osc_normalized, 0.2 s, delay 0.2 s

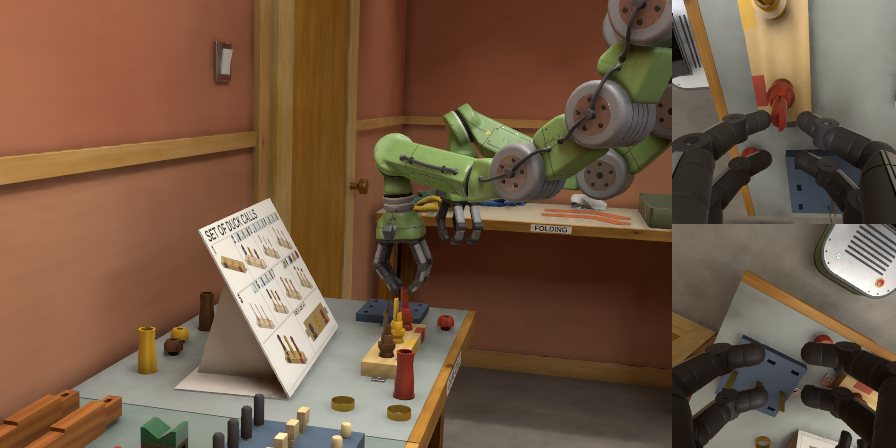R 409 -285 987, 0 1 -100, -50 87 0, 24, tips 19 -20 131, 18 20 131, -18 20 131, -18 -20 131. L 488 -107 932, -10 -7 -99, 99 -13 -9, 19, tips 19 17 146, 18 -18 147, -18 -18 146, -18 17 146. Base. Camera 205 1490 1301, 26 -95 -15, -96 -26 3

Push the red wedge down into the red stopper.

[0.000, 0.000, 0.000, 0.000, 0.000, 0.000, 0.62, 0.000, 0.000, 0.000, 0.000, 0.000, 0.000, 0.000, 0.000, 0.000, 0.000, 0.000, 0.000, -0.003, 0.002, 0.031, 0.005, -0.004, 0.001, 0.70, 0.000, 0.000, 0.000, 0.000, -0.009, 0.001, 0.000, 0.000, 0.000, 0.000, 0.000, 0.000, 0.000, 0.000, 0.000]
